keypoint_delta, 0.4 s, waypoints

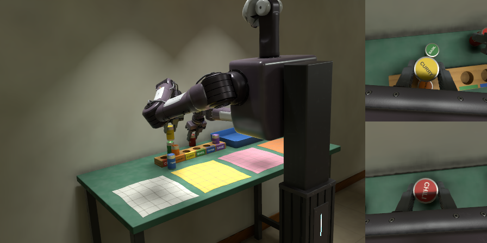R 21 537 1850, -27 87 41, 83 0 55, 39. L -94 435 1674, -20 86 47, 92 0 40, 39. Base. Camera 1412, -1 23 97, 100 6 0

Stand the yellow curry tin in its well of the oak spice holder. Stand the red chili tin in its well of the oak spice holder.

R500500500505500504496500497 L564508497515499495520499516 B500500500
